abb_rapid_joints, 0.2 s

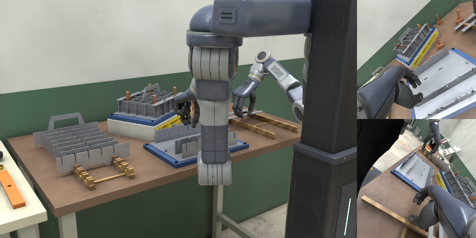R joints 43 41 -30 79 62 -115 -82, 457 -274 76, -1 0 -100, 1 100 0, 32, tips 15 23 125, 23 70 125, 6 70 125, -10 40 67, -22 39 60. L joints -48 13 11 125 -26 -103 24, 386 50 116, 4 0 -100, -100 -1 -4, 19, tips 15 -30 124, 23 -64 126, 6 -64 125, -10 -40 66, -21 -39 60. Torso joints 611. Base. Camera -590 766 505, 79 -54 -30, -56 -83 0
T_ROB_R: MoveAbsJ [43.4,41.2,-30.3,78.7,62.2,-115.3,-82.4], vmax, fine, tool0;
T_ROB_R: g_MoveTo 32.1;
T_ROB_R: Set_thumb [15.2,23.3,124.6];
T_ROB_R: Set_index [23.4,70.4,125.1];
T_ROB_R: Set_middle [6.4,70.2,124.8];
T_ROB_R: Set_ring [-9.8,40.0,66.5];
T_ROB_R: Set_little [-21.6,39.2,59.9];
T_ROB_L: MoveAbsJ [-48.3,12.8,10.8,125.2,-25.7,-103.0,23.9], vmax, fine, tool0;
T_ROB_L: g_MoveTo 18.7;
T_ROB_L: Set_thumb [14.7,-30.1,123.9];
T_ROB_L: Set_index [23.4,-64.2,125.6];
T_ROB_L: Set_middle [6.0,-63.6,125.5];
T_ROB_L: Set_ring [-10.0,-40.0,65.5];
T_ROB_L: Set_little [-21.4,-39.0,59.5];
Set_torso [610.6];
Set_base [0.0,0.0,0.0];

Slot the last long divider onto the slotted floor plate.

T_ROB_R: g_MoveTo 32.3;
T_ROB_R: Set_thumb [15.3,23.0,123.8];
T_ROB_R: Set_index [23.4,70.6,125.1];
T_ROB_R: Set_middle [6.4,70.4,124.8];
T_ROB_R: Set_ring [-10.6,40.0,66.0];
T_ROB_R: Set_little [-21.4,39.2,60.0];
T_ROB_L: MoveAbsJ [-40.9,10.0,16.1,128.6,-18.4,-100.9,15.1], vmax, fine, tool0;
T_ROB_L: g_MoveTo 18.9;
T_ROB_L: Set_thumb [14.6,-30.2,123.9];
T_ROB_L: Set_index [23.6,-64.7,125.6];
T_ROB_L: Set_middle [6.0,-63.6,125.4];
T_ROB_L: Set_ring [-10.0,-40.0,65.4];
T_ROB_L: Set_little [-20.8,-38.4,59.7];
Set_base [-0.2,0.0,0.0];
